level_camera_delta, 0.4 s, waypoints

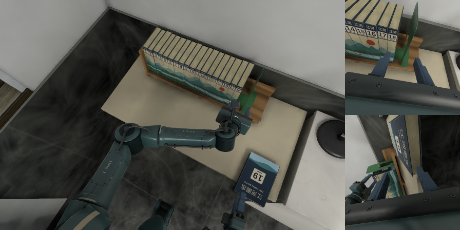R 210 881 -2, 38 25 89, -10 97 -23, 62. L 211 721 321, 43 51 74, 86 0 -50, 53. Base. Camera 1695, -6 92 38, 100 7 0

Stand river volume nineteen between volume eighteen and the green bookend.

R505533510517498493500 L492492483500500500500 B500500500
